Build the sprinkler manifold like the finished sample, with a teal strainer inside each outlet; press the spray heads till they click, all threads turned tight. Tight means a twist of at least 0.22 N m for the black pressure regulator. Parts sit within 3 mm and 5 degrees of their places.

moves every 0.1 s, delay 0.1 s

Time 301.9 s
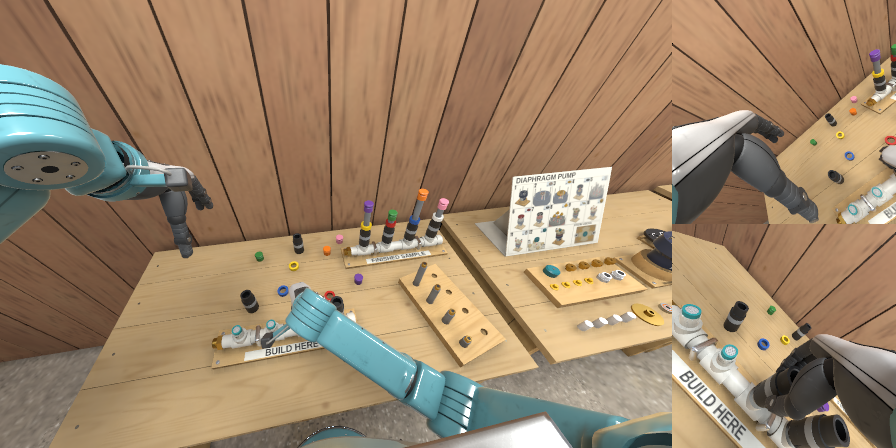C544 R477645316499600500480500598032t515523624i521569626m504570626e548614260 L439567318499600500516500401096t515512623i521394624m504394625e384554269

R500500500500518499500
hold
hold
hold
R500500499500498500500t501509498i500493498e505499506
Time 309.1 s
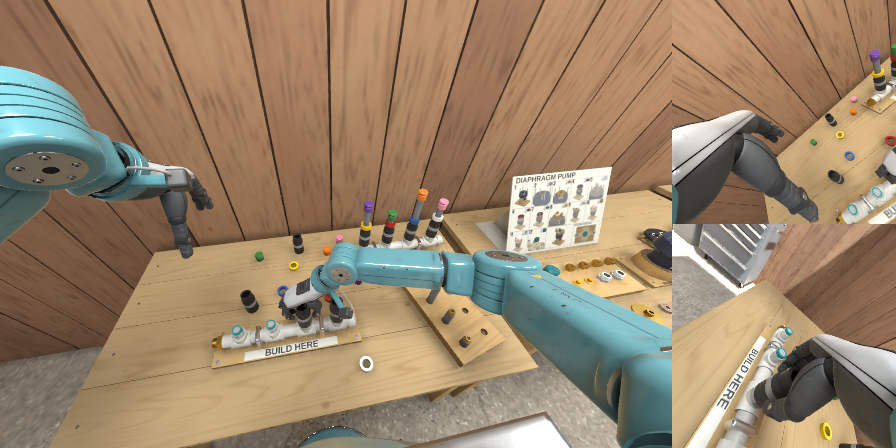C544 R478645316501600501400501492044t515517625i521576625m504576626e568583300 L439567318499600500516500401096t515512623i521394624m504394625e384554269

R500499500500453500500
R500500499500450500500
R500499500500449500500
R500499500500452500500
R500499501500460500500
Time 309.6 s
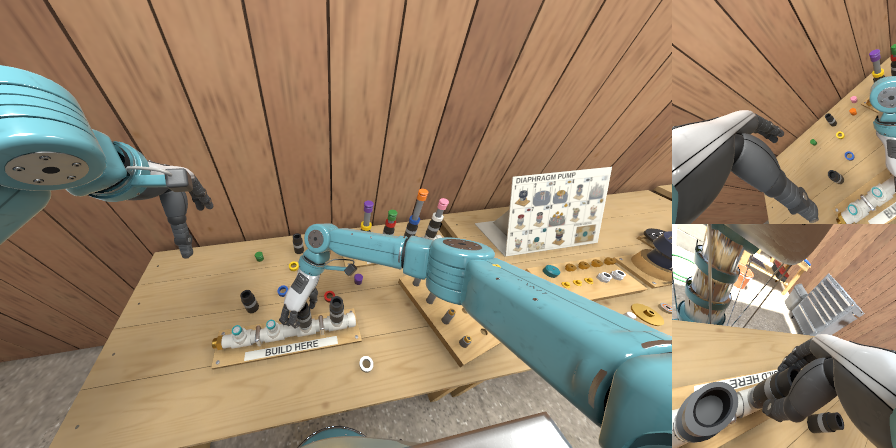C544 R478645316500600500442500419044t515517625i521576625m504576626e547579302 L439567318499600500516500401096t515512623i521394624m504394625e384554269

R500500500500472500500
R500500500501486499500
R501501501501496499500
R501501501
R500501500500500500500
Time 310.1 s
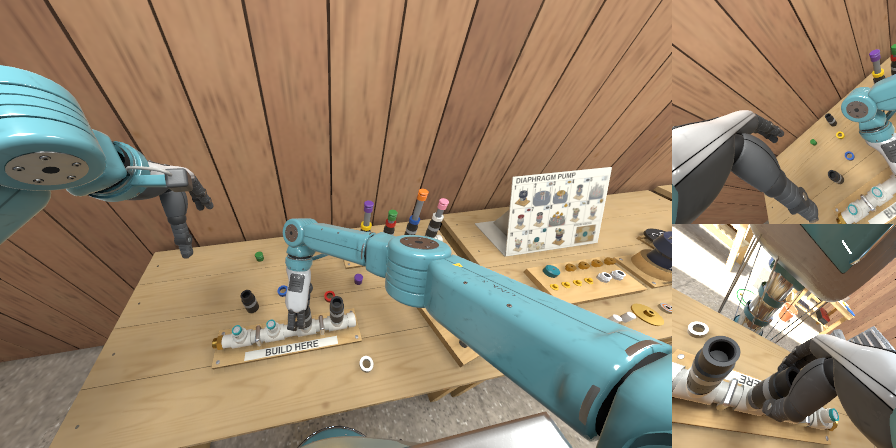C544 R478645316500600500481500402044t515517625i521576625m504576626e531575300 L439567318499600500516500401096t515512623i521394624m504394625e384554269

hold
hold
R500499500500501500500t500505500i500495500m500495500
R500499500500502500500t500506500m500494500
R501500500500503500500i500495500m500494500
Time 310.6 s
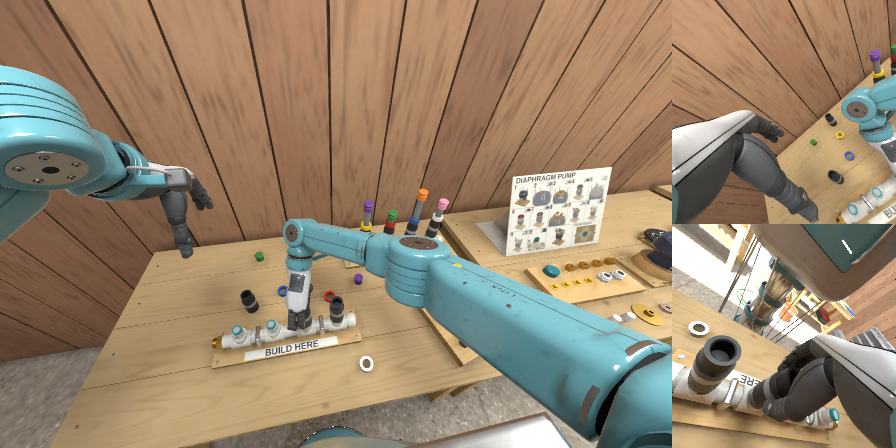C544 R478645316500600500480500402042t515518625i521575625m504575626e531575300 L439567318499600500516500401096t515512623i521394624m504394625e384554269

R501500499500504500500t499500500i500495500m500494500
R500500499500511500500t500499500i500495500m500494500
R500500500500521500500t501505499i500498499m500499499e528505507
R500501501500536500500t502512498i500497499m500499499
R500501500500549500500t502516497i499494498m500497498
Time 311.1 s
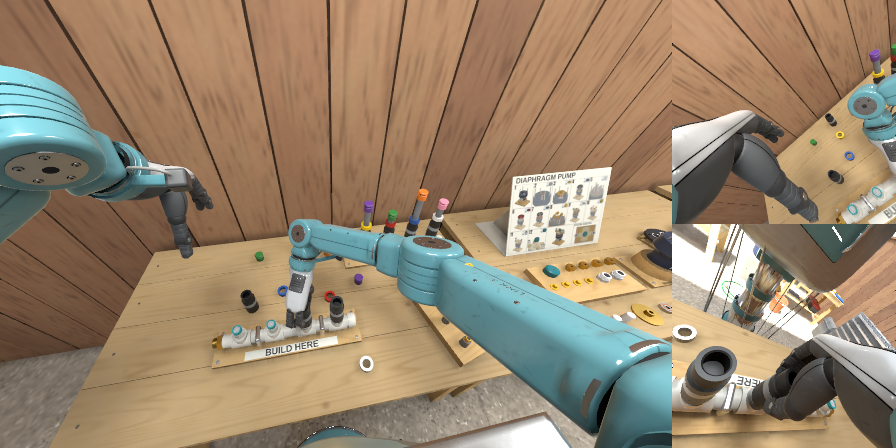C544 R478645316500600500463500407035t514519625i521569626m504569626e538577302 L439567318499600500516500401096t515512623i521394624m504394625e384554269

R500500500500554501500e560510501
R500500500500552501500t502514497i499492498m500494498
R500500499500549500500
R500500499500545500500e530507493
R499500499500543501500e522518486
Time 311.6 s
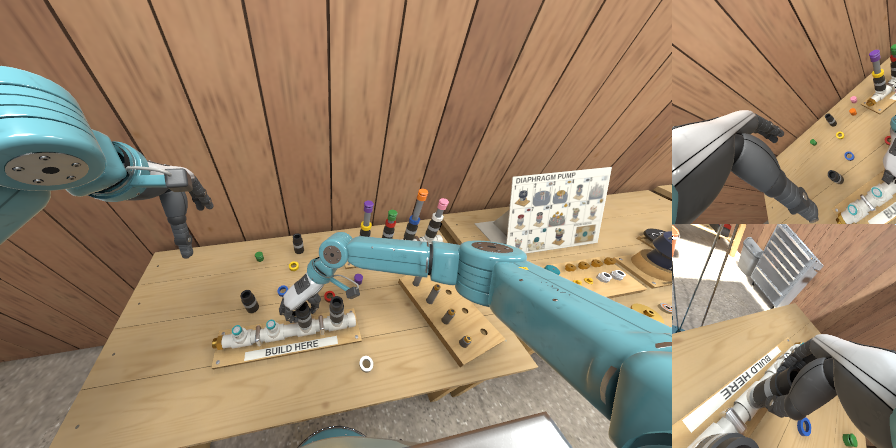C544 R478645316501600501404501472032t515523624i521570625m503570625e565581302 L439567318499600500516500401096t515512623i521394624m504394625e384554269

R499500499500544501500
R499500499500548500500
R499500500500552500500
R499500500501555500500
R499500500501557500500
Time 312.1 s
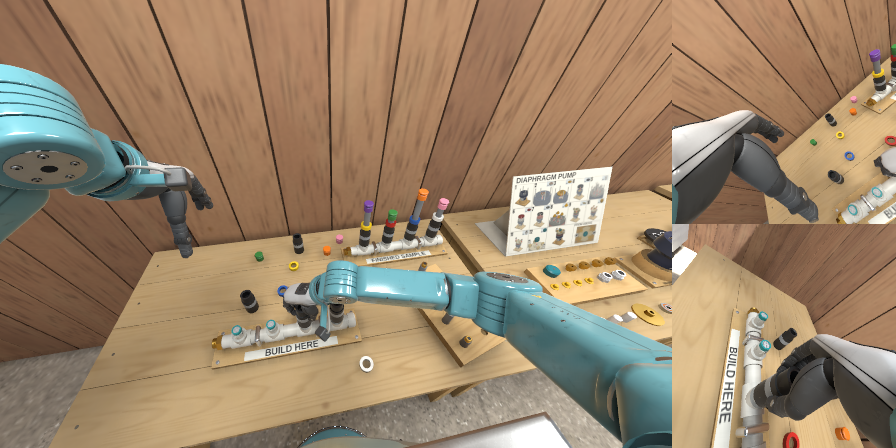C544 R477645315501600499416501554032t514523624i521570625m503570625e570593292 L439567318499600500516500401096t515512623i521394624m504394625e384554269

R500500501501557500500e460524475
R500500501501557500500
R500500500501549499500e455510482
R500500500500537499500
R500499499500522499500
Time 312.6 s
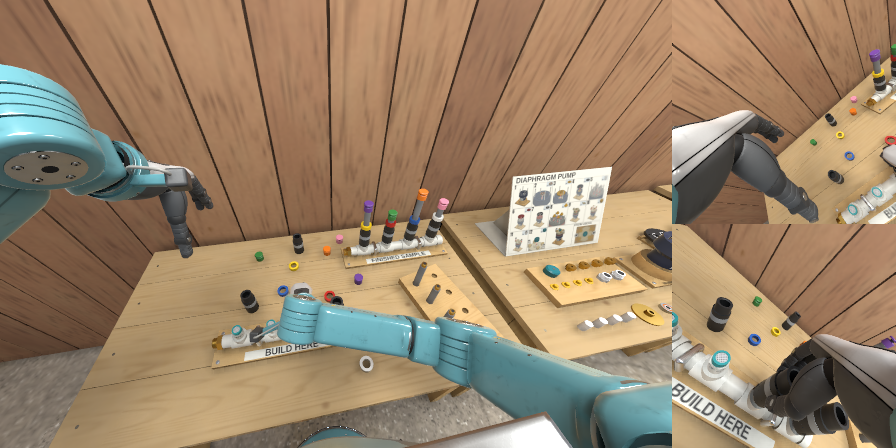C544 R477645316499600500499500600032t515523624i521570625m503570625e550605279 L439567318499600500516500401096t515512623i521394624m504394625e384554269

R500499499500510499500t501512498
Rm501494498
hold
Rt501510498i500493499
R500500499500498500500t500505499i500497499m500498499
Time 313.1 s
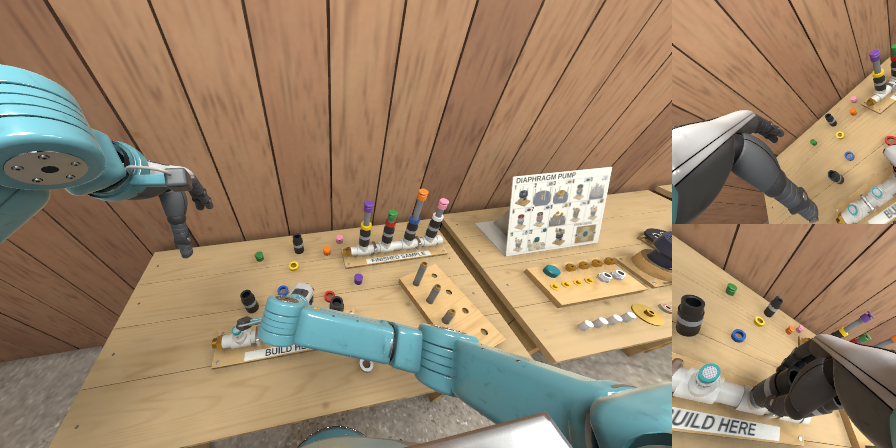C544 R477645316500600500519500598032t515523624i521570625m504570625e544605277 L439567318499600500516500401096t515512623i521394624m504394625e384554269

R500500499500497500500t500499500i499500500m499500500
R500499499500492500500i500501500m500501500
R500499499500486499500t500498500i500501500m500501500
R500500499500476500500t500498500i500501500m500502500
R500500499500466500500t500496500i500503500m500504500e532493515
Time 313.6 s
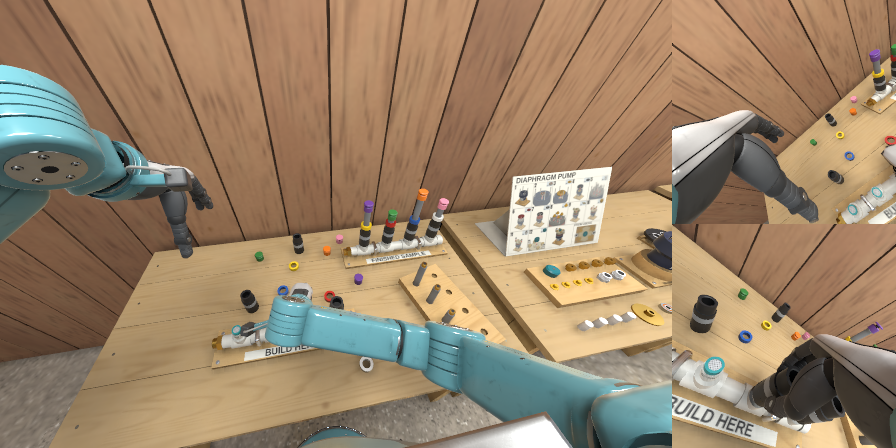C544 R477645316500600500503500600036t515521624i521573625m503572626e547605278 L439567318499600500516500401096t515512623i521394624m504394625e384554269

R501500500500457500500i500503500m500504500
R501500500500451500500
R501500500500448500500e537475525
R501500499499447500500
R501500500499449500500
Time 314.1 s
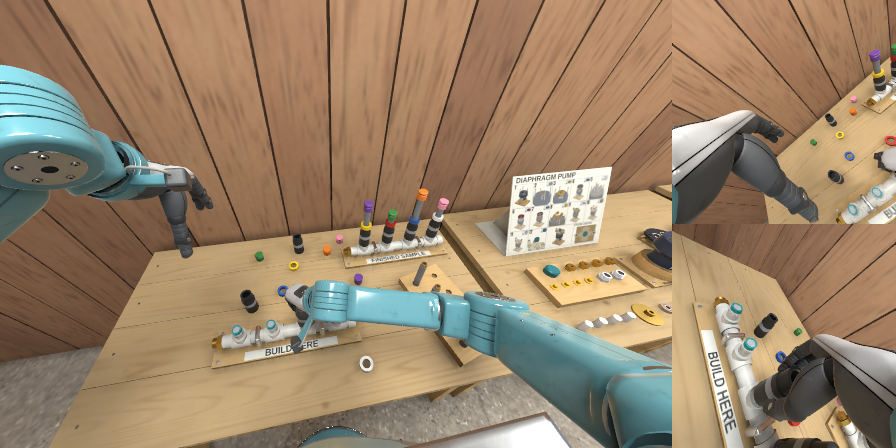C544 R477645315501600501427500568044t515518624i521576625m503577626e566598288 L439567318499600500516500401096t515512623i521394624m504394625e384554269

R501500500499452501500m501500499
R501499501499456501500
R501498502499459501500
R500499502499460500500
R500500502500458500500
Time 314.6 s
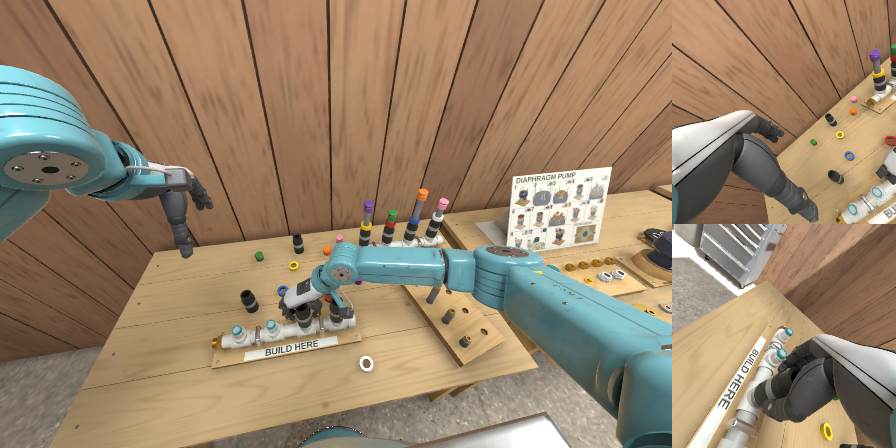C544 R478645315500600500400500492044t515517624i521576625m504577625e570582300 L439567318499600500516500401096t515512623i521394624m504394625e384554269

R500500500500454500500
R500499500499450500500
R499499500499455501500
R499499500500464501500
R500499500500478500500
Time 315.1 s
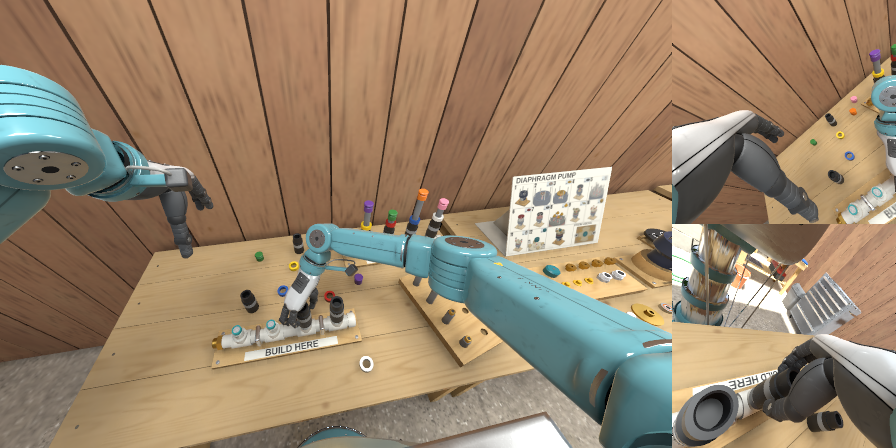C544 R478645316500600499437499422044t515517624i521576625m504577625e551579303 L439567318499600500516500401096t515512623i521394624m504394625e384554269

hold
hold
R501501500501501500500t500501500i500499500
R501501500502502499500t500505500i500495500m500496500
R501501501501502499500
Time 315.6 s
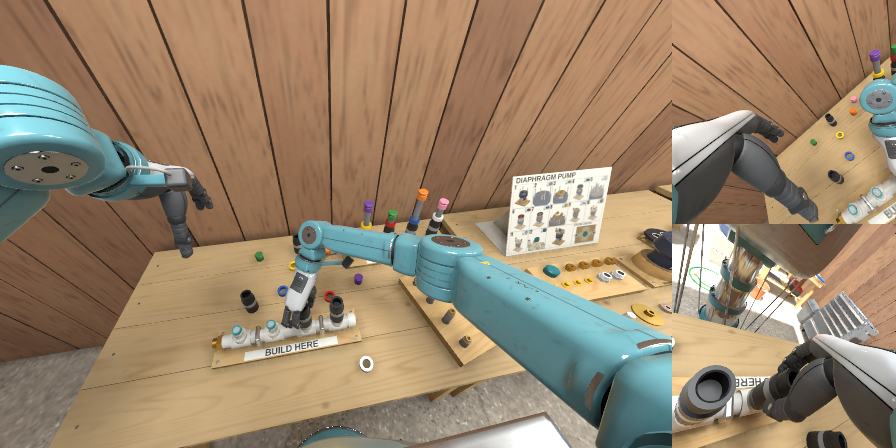C544 R478645316500600500448500415043t515518624i521575625m504576625e545578303 L439567318499600500516500401096t515512623i521394624m504394625e384554269

R500500501500504500500t500505500i500495500m500496500
R500500500500511500500t500504500i500495500m500496500
R500500499500521500500t500499500i500500499m500496500
R500501500501535500500t500501500i500499500m500501501e538504501
R500501500501545501500t501506499i500496499m499500500
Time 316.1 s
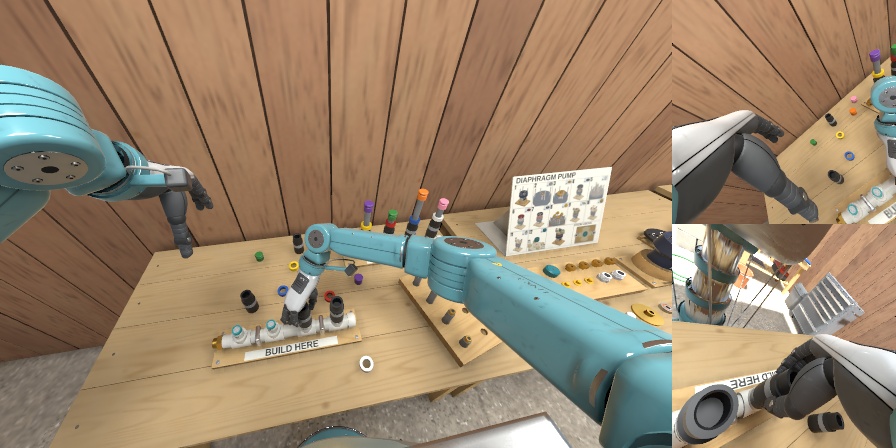C544 R478645316501600501429501430035t515521625i521571625m504571625e551579303 L439567318499600500516500401096t515512623i521394624m504394625e384554269

R500500500500547501500t501512498i500492499m500498499
R499500500500545501500t501513497i499490498m500495498
R499500500500543501500
R499500500500541501500t501512498i499490498m500495499
R499500501500543501500
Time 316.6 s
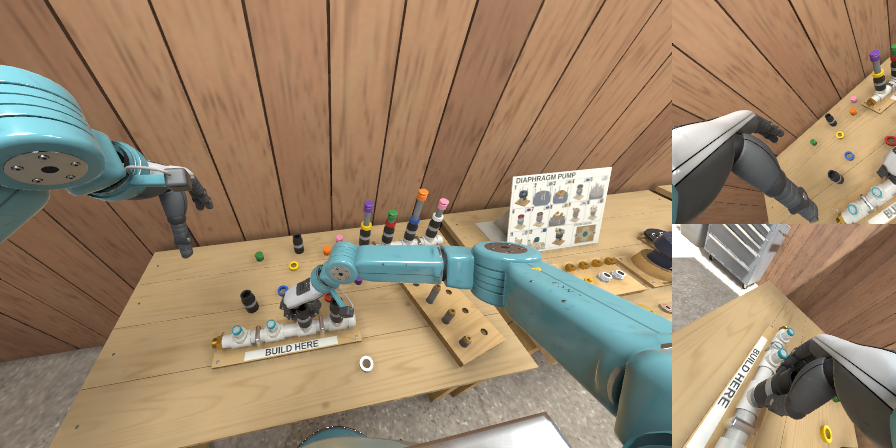C544 R478645315501600501400501504032t515524624i521570625m504572625e569580301 L439567318499600500516500401096t515512623i521394624m504394625e384554269

R499500501500546501500
R500500502501550501500t501511498i499491498
R500500502501553500500t501512497i499490497
R500500502501554500500
R500500502501554500500e462523477
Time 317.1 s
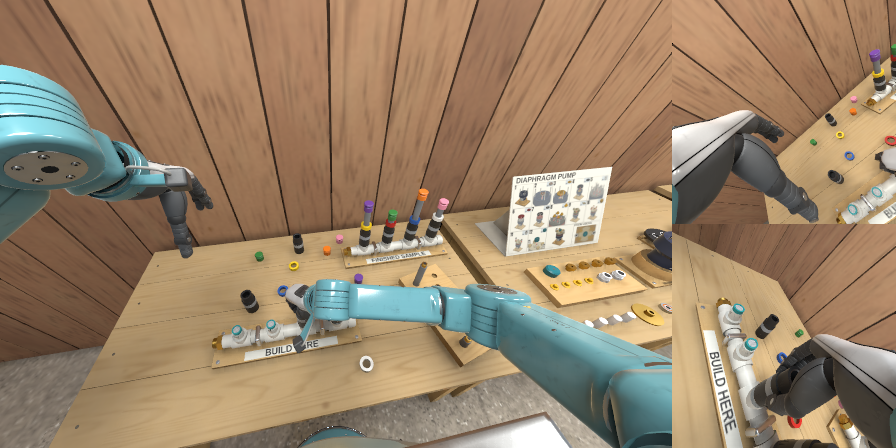C544 R477645315500600500440500580032t515524624i522570625m504572626e567595290 L439567318499600500516500401096t515512623i521394624m504394625e384554269

R501500502501554500500i499490498
R501500502501553500500
R502499501501544500500
R502499501501533499500e469499493
R502500500500519499500
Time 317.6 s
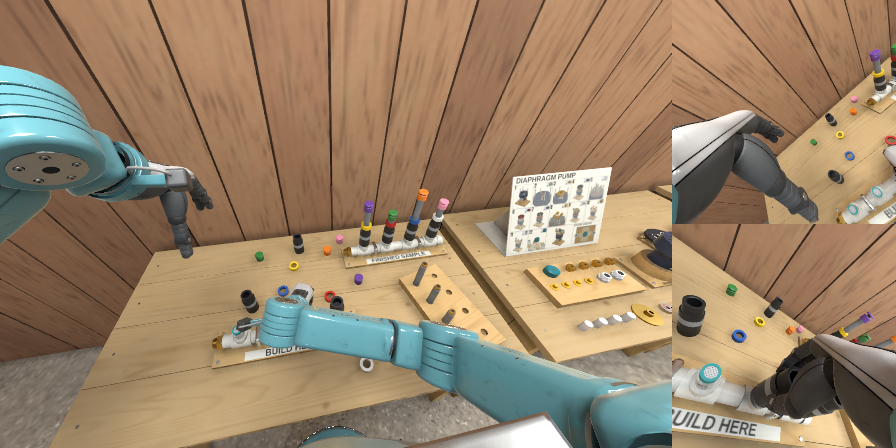C544 R477645316500600501525500597032t516524624i522570626m504571625e545604278 L440567318499600500516500401096t515512623i521394624m504394625e384554269

hold
hold
R502499500500498500500t499510498i499492498m500496499e503497505
R502499500500496500500t499504499i500497499m500499499e506495508
R502500500500490499500t500499500i500501500m500501500e511496509
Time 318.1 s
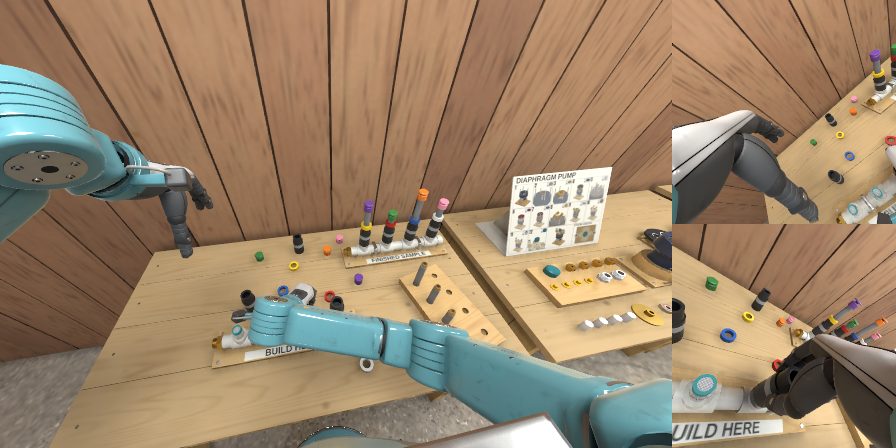C544 R477645316500600501535500594032t516523624i522570626m504571625e540603278 L440567318499600500516500401096t515512623i521394624m504394625e384554269

R501500499500482499500m500502500
R501500500500471500500t499498500i500502500m500502500
R500500500500462500500t499498500i500502500m500503500
R500500499500454499500t499496500i500505500m500505500e542487521
R500500498499448499500t498496500m500503500
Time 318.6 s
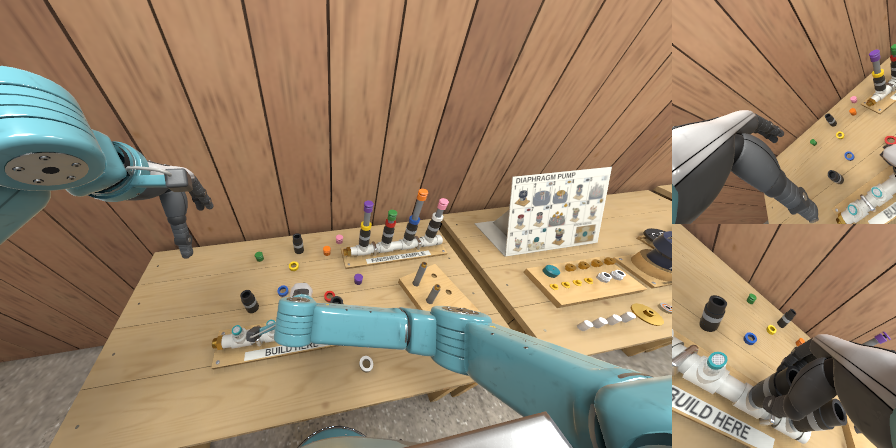C544 R477645316500600501489499599039t517520625i522573626m504574625e551602284 L439567318499600500516500401096t515512623i521394624m504394625e384554269

R501500498499445500500
R501500499499444500500t499499500i499500500e535469524
R501499499499445500500
R501499499499448500500
R501499499499453500500
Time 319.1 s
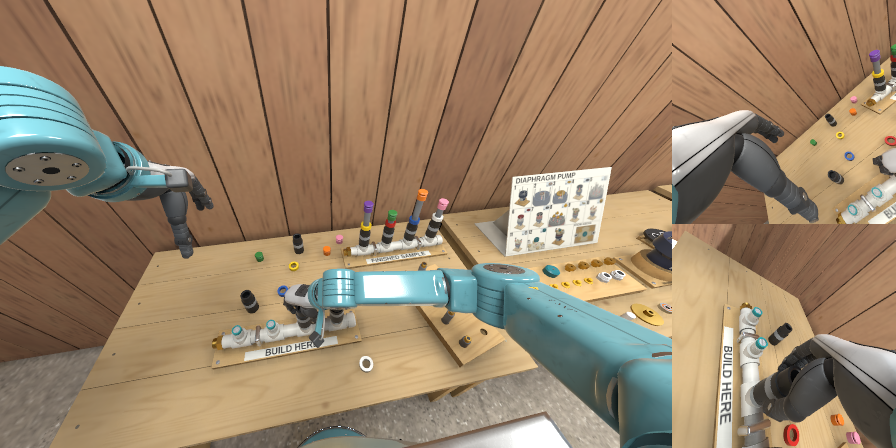C544 R478646315502600501411501546044t515517625i521576626m504577625e570588296 L439567318499600500516500401096t515512623i521394624m504394625e384554269

R501499501499457501500
R500498502499460501500
R500498502499461500500
R500499501499458500500
R500499501499455501500
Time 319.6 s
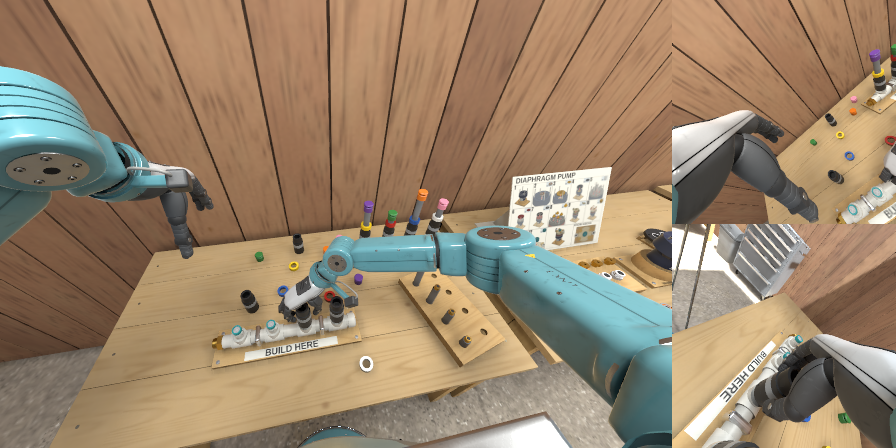C544 R478646316502600501404502471044t515517625i521576626m504577625e566575305 L439567318499600500516500401096t515512623i521394624m504394625e384554269

R500499500500460501500
R499499500500468500500
R500499500500481500500
hold
hold
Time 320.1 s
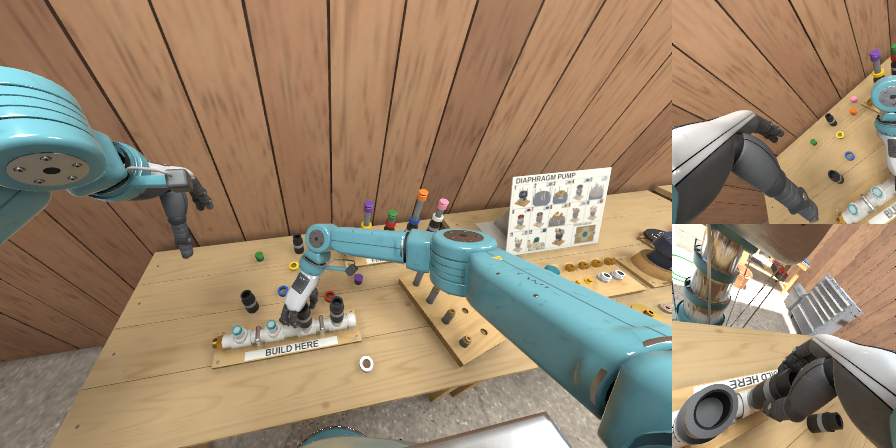C544 R478645316500600500434500425044t515517625i521576626m504577625e551576304 L439567318499600500516500401096t515512623i521394624m504394625e384554269

hold
Rt500503500i500497500m500498500
R499501501500501499500t500506500i500494500m500495500
R499501501500502499500m500495500
R500500500500504500500t500505500i500494500m500495500
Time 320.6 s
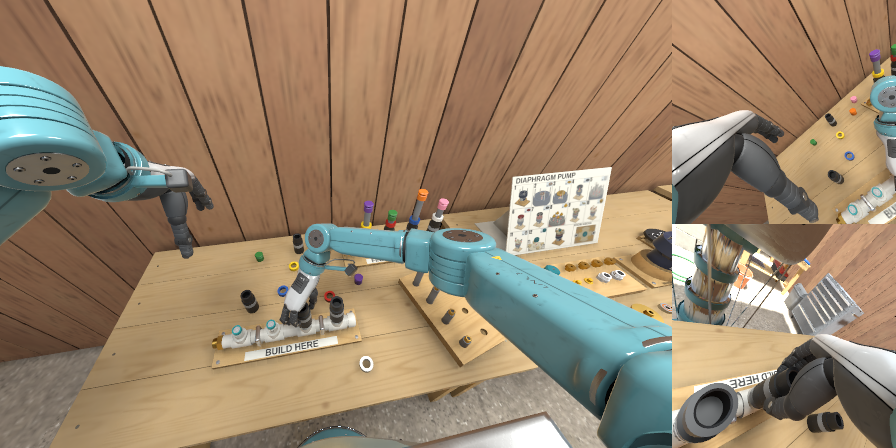C544 R478645316501600500434501425037t515521625i521572626m504573625e550576304 L439567318499600500516500401096t515512623i521394624m504394625e384554269

R500500500500512500500t500499500i500499500m500495500
R500500500500521500500m500498500
R500501500501531500500t501506499i500495499e531498502
R501501500501540500500t501511498i500492498m500498499
R501500500500542501500t501515497i500490497m500496498
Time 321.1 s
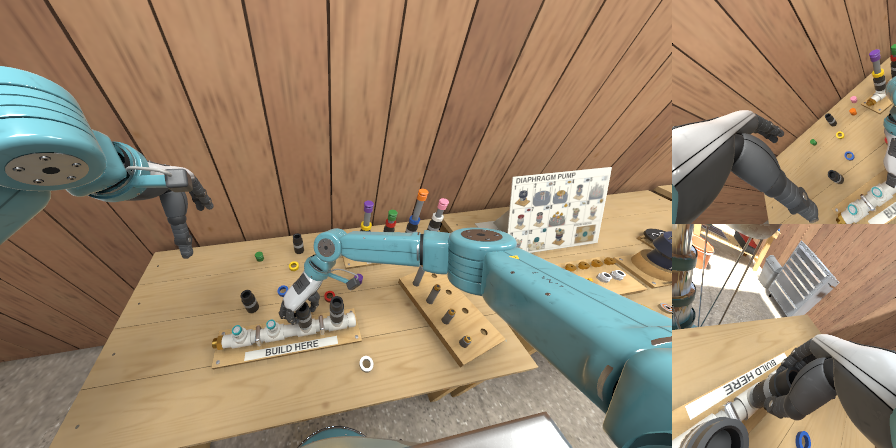C544 R478645316501600501411502455034t515522624i521570626m504571626e559576305 L439567318499600500516500401096t515512623i521394624m504394625e384554269

R500500500500539501500
R500500500500538501500i499490498e518510492
R499500499500540501500m501495499
R499500500500545500500
R499500501501550500500t503512498
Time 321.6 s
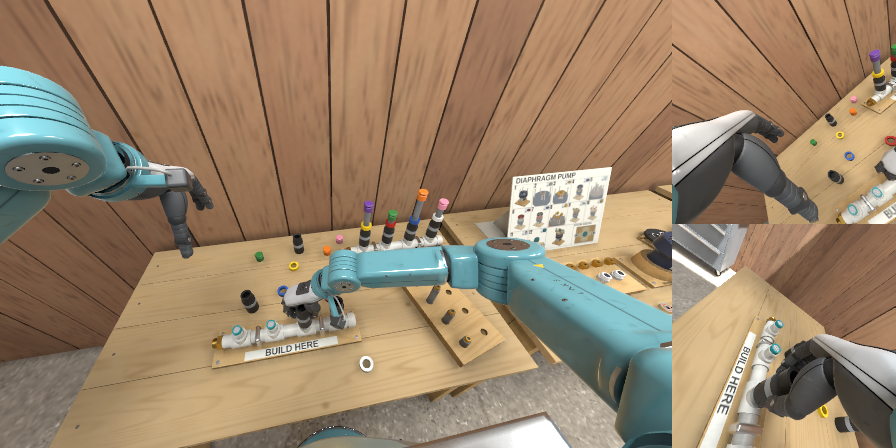C544 R478646315501600500404501527032t514523624i521570626m504571625e570579302 L439567318499600500516500401096t515512623i521394624m504394625e384554269

R499500501501554500500
R500500501501556501500
R500500501501556500500e464527479
R500500501501556500500e456519483
R500500501501556500500
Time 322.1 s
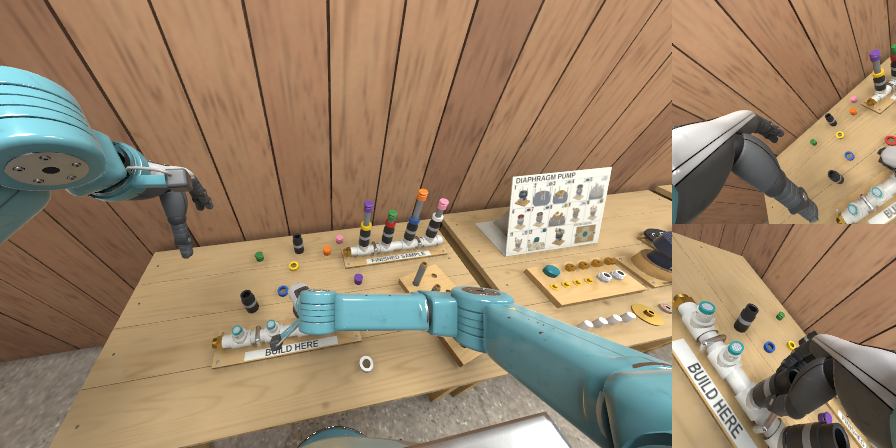C544 R477645316500600500469500595032t515523625i521570626m504570625e561596290 L439567318499600500516500401096t515512623i521394624m504394625e384554269

R500500501501555499500e449510479
R500500500500546499500e455500488
R500500500500535499500t501512498i499492498m500497499e468492498
R501500500501520500500t501511498
R501500499501508500500t501509498i500493498
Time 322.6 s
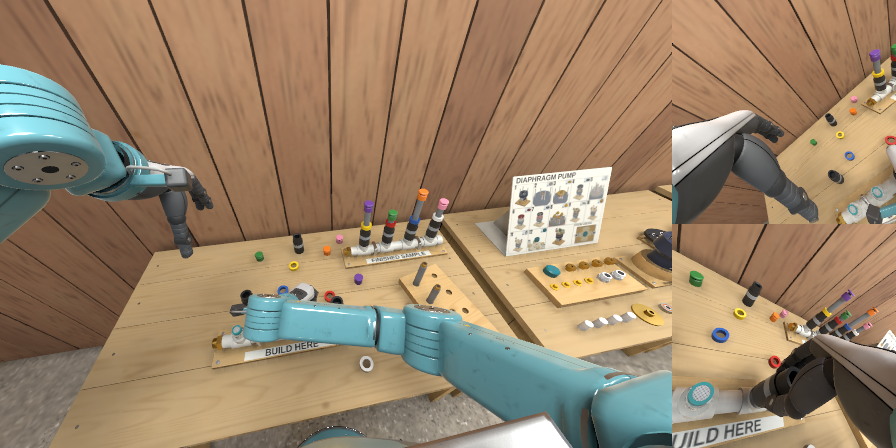C544 R477645316500600500549500587032t515522625i521569626m504570625e538599283 L439567318499600500516500401096t515512623i521394624m504394625e384554269

hold
Rt501510498
Rt501509499m500497499
R500499500500498499500t500504500i499497500m500499500e501497504
R500499500500497500500t500499500i500501500m500501500e503495507
R500500500500492500500t500499500i500501500m500501500e508494510
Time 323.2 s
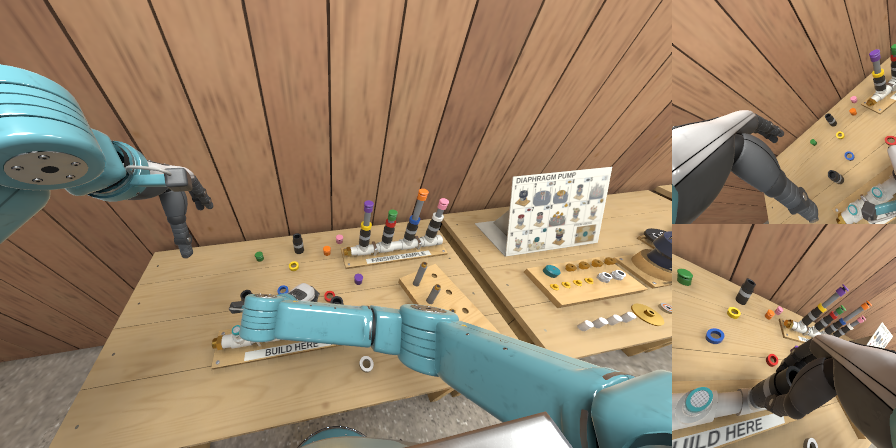C544 R477645316501600501551499586033t516522625i522570626m504570626e537598283 L439567318499600500516500401096t515512623i521394624m504394625e384554269

R500500500500485500500t500498500i500502500m500502500
R500500500500474500500t500498500i500502500m500503500
R500499500500465500500t500495500i500505500m500505500e531492517
R500500499499459500500t499496500
R500500499499454500500t499498500
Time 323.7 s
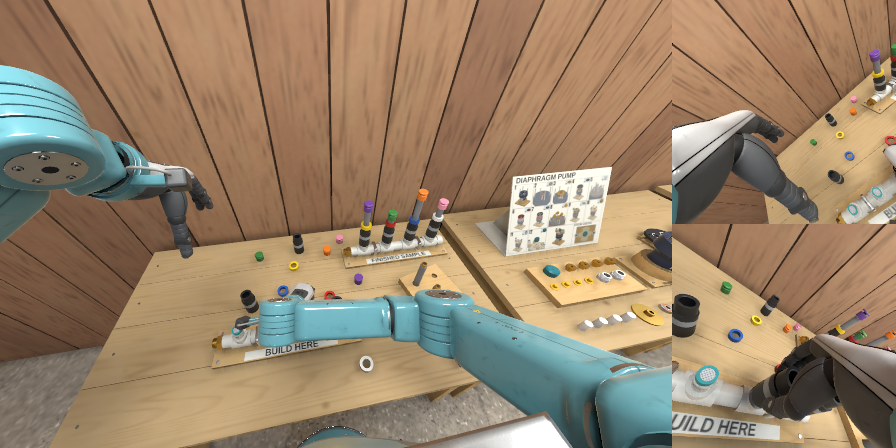C544 R477645316501600501516499599040t516519625i522574626m504574626e547596290 L439567318499600500516500401096t515512623i521394624m504394625e384554269

R500500499499452500500
R500499499499452500500
R500499499499452500500
R501499500500452500500
R501500500499458501500e515470517
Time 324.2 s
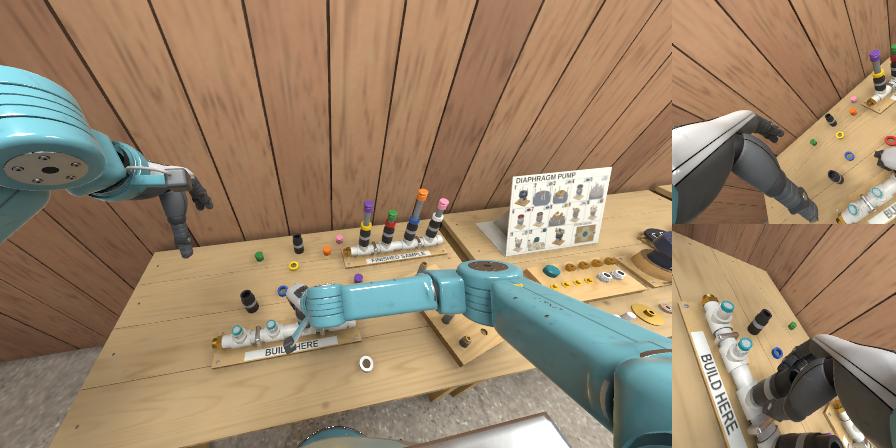C544 R477645316501600501435501576045t515517625i522577626m504577626e566586298 L439567318499600500516500401096t515512623i521394624m504394625e384554269

R500500501499467501500
R499499501499480501500
hold
R500499500500499500500
hold
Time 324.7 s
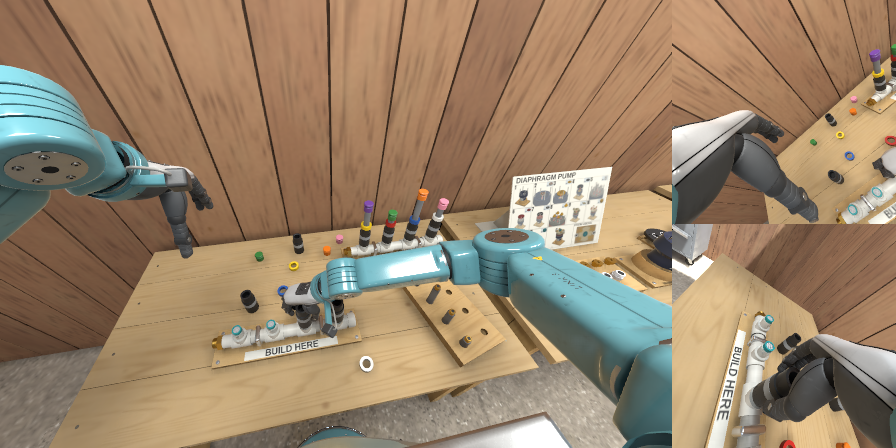C544 R477645316500600500406500535045t515517625i522577626m504577626e570576304 L439567318499600500516500401096t515512623i521394624m504394625e384554269

R500500501
Rt500503500i499497500m500497500
R500500500499501500500t500507500i499494500m500494500
R500500500499503500500i500494500
R500500500499503500500t500506500i500494500m500494500
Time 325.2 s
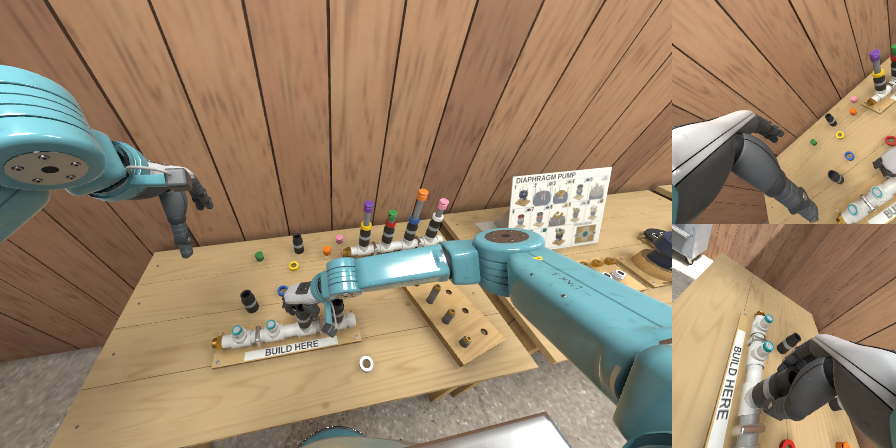C544 R478645316500600500407500536039t515520625i521574626m504574626e570576304 L439567318499600500516500401096t515512623i521394624m504394625e384554269

R500500500500503500500t500502499i500498499m500499499
R500501500500510500500t501506499i500495499m500497499
R500501500500519500500t501512497i500493498m500496498
R499500500500533500500t502514497i499491498m500495499
R499500500500547500500e481530483
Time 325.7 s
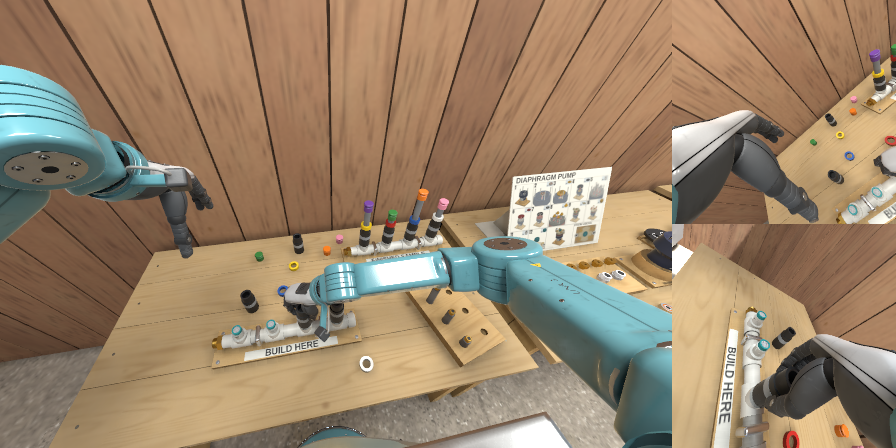C544 R478645316500600499414501551033t515523624i522571625m504571625e570580302 L439567318499600500516500401096t515512623i521394624m504394625e384554269

R499500501501555500500i499491498m500495499
R499500501501555500500t502513497
R500500500501538500500e470516487
R500500500501516499500
R500500500500504499500
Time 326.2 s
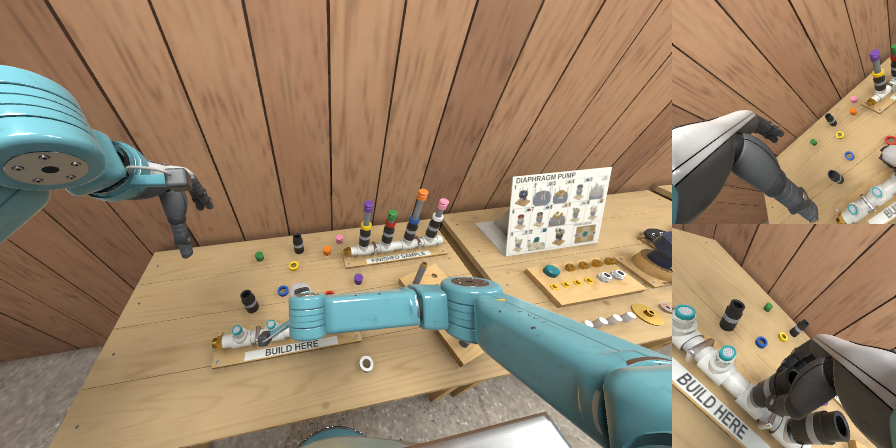C544 R477645316499600500481500598032t515524624i521570625m504570626e556594293 L439567318499600500516500401096t515512623i521394624m504394625e384554269

hold
Rt502511498i500492499
R500500500500498500500t501505499i500497499m500498499
R500500500500496500500t500499500i500501500m500501500
R500500500500491500500t500499500
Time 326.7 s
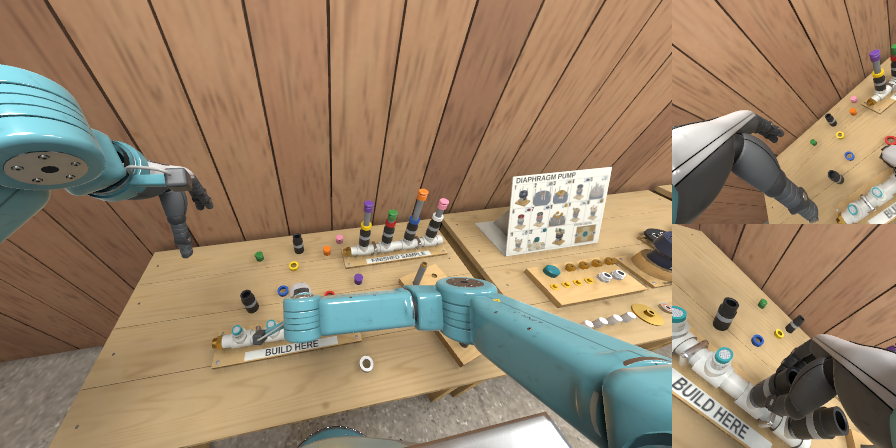C544 R477645316500600500484500599032t515523624i521570626m504570625e555594293 L439567318499600500516500401096t515512623i521394624m504394625e384554269

R500500500500485500500t499498500i500502500m500502500
R501500500500475500500t499498500i500502500m500503500
R501500499500466500500t499496500i500504500m500505500
R501500499500456500500t500496500e527475516
R500499499499450500500t500498500
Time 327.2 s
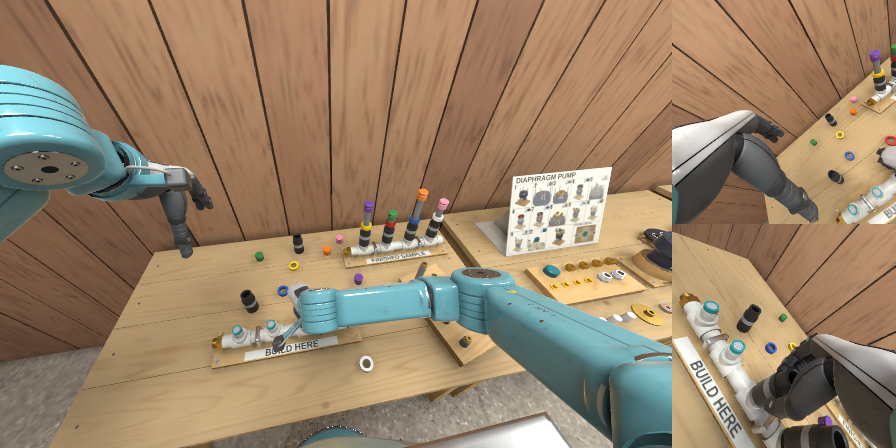C544 R477645316501600500450500586040t515520624i521574625m503575626e563590296 L439567318499600500516500401096t515512623i521394624m504394625e384554269

R500498501499464501500
R500499501499485501500m501500500
hold
hold
R501499501501501501500t500502500i500498500m500498500
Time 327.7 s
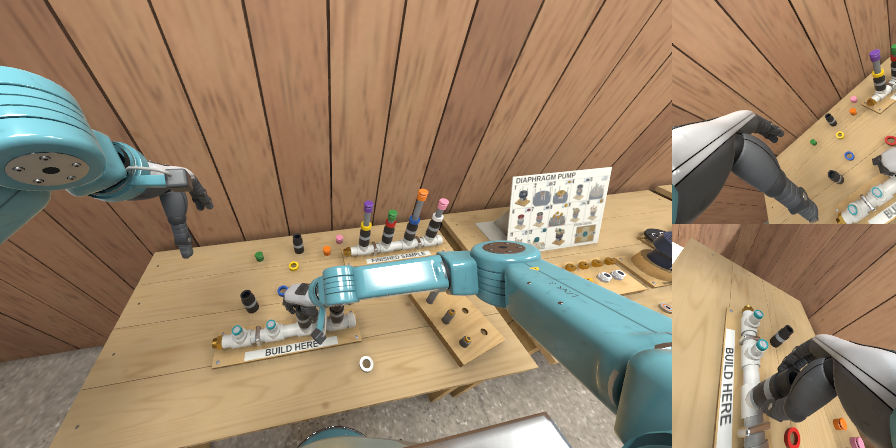C544 R477645316500600500414501551044t515517624i521576625m504577626e569580301 L439567318499600500516500401096t515512623i521394624m504394625e384554269

R501499501501502501500t500508500i500492500m500492500
R500500500500503500500t500512500i500488500m500487500
R500500500500503500500t500512500i500488500m500488500
R500500500500503500500t502514497i499491498m500497498
R501501499500505500500t504536486i499479492m500491495
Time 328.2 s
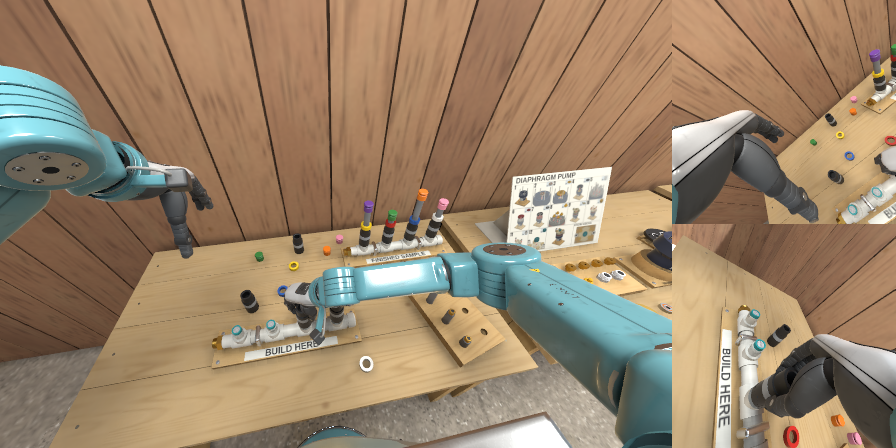C544 R477645316500600500416499555033t514522625i522570627m504569627e570581301 L439567318499600500516500401096t515512623i521394624m504394625e384554269

R501501499500515500500t508552471i498467484m500484491
R500500500500525500500t508551471i498465483m501482492e490515492
R499500501500531500500t509552469i497461481m501478491
R499500501500532500500
R499500501500532500500
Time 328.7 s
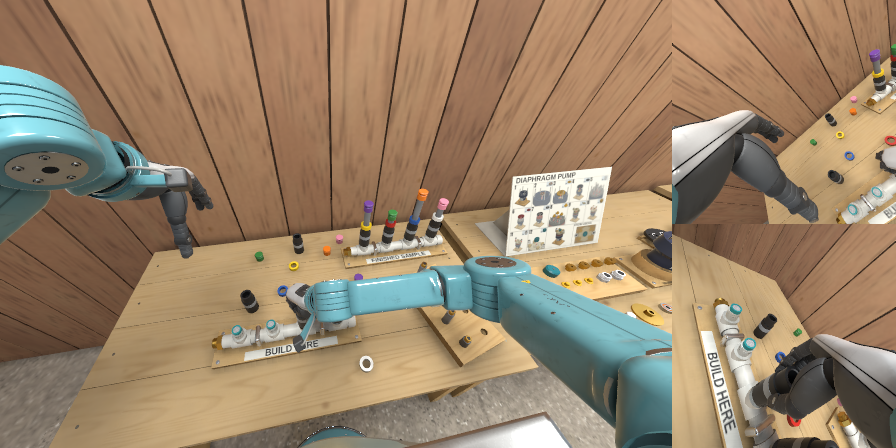C544 R478645316500600500438500579029t513525624i523569625m504570625e566587297 L439567318499600500516500401096t515512623i521394624m504394625e384554269

R500500502500532500500e475513490
R500500502500533500500
R500500502500530499500
R501499501500519499500t511552470i497463483m501480492
hold
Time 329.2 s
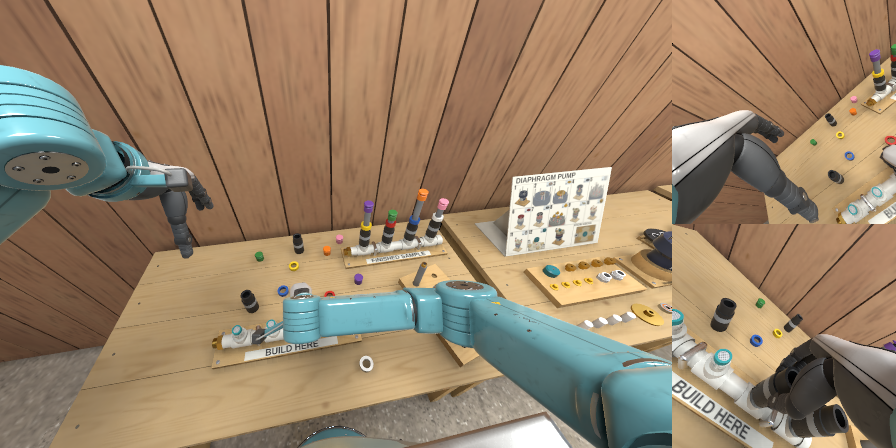C544 R477645316499600500492500600029t513525624i522569625m503569625e553595291 L439567318499600500516500401096t515512623i521394624m504394625e384554269

Rt510551472i497464483
hold
R500500501500501500500t509549473i497465484m502482493
R500500501500509500500
R501500501500518500500
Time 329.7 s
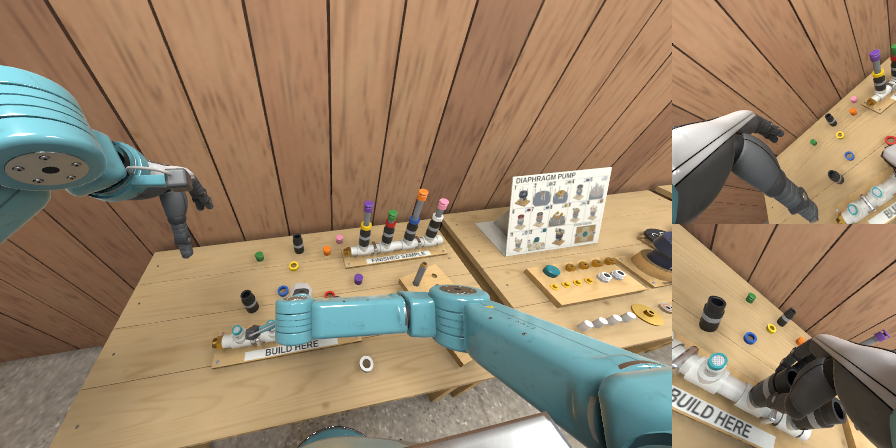C544 R477645316500600500499500600029t514525624i522569625m503569625e551596290 L439567318499600500516500401096t515512623i521394624m504394625e384554269

R500500501500523500500
R500499501500522500500e479502493
R500499500500514500500
hold
hold
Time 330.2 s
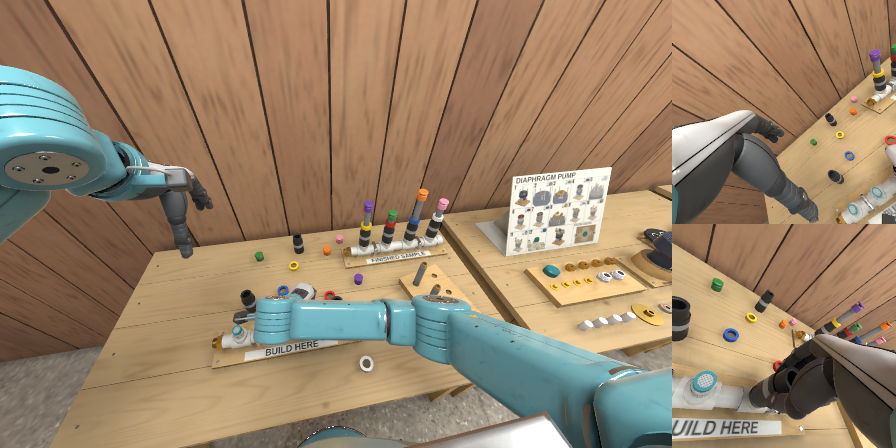C544 R477645316499600500533500595029t515524624i521569625m503569625e543598287 L439567318499600500516500401096t515512623i521394624m504394625e384554269

R500500500501498500500t506540483i499472490m501486495
R500500500500496500500t502515497i499490498m500495499
R500500500500490500500t500499500i499500500m500501500
R500501500500483500500i499501500m500501500
R500501500500472500500t499499500i500502500m500502500
